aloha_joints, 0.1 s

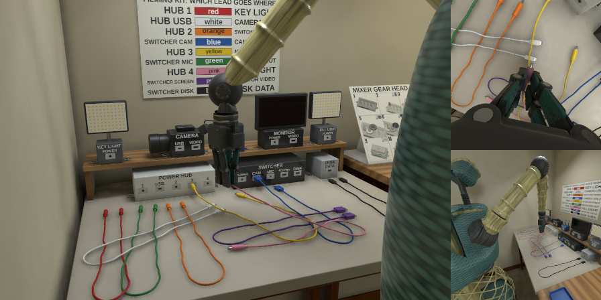R joints 137 13 22 109 -40 -40 43, 700 -131 111, -1 0 -100, -4 -100 0, 10. Torso joints 596. Base. Camera 21 451 431, 73 -63 -26, -65 -76 -1
[2.396, 0.235, 0.383, 1.910, -0.690, -0.694, 0.749, 0.09, 0.596, 0.000, 0.000, 0.000]

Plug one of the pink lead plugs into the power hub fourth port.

[2.331, 0.204, 0.328, 1.807, -0.623, -0.673, 0.877, 0.05, 0.598, 0.000, 0.000, 0.000]
